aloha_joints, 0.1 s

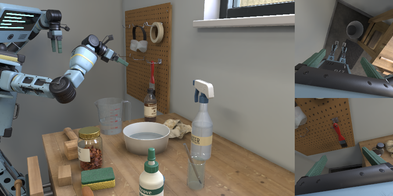R joints 88 56 -35 101 -128 82 -144, 607 -402 317, 85 -4 -52, -9 -99 -8, 110. L joints 149 6 -89 78 131 -103 77, 365 -26 370, 0 0 -100, 0 -100 0, 110. Torso joints 482. Camera -108 -1638 480, 57 78 -25, 81 -59 0
[2.594, 0.103, -1.551, 1.358, 2.289, -1.797, 1.350, 1.00, 1.542, 0.980, -0.615, 1.770, -2.235, 1.435, -2.515, 1.00, 0.482]

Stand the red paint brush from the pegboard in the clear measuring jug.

[2.593, 0.103, -1.551, 1.358, 2.290, -1.797, 1.350, 1.00, 1.579, 0.863, -0.694, 1.634, -2.404, 1.340, -2.530, 1.00, 0.482]
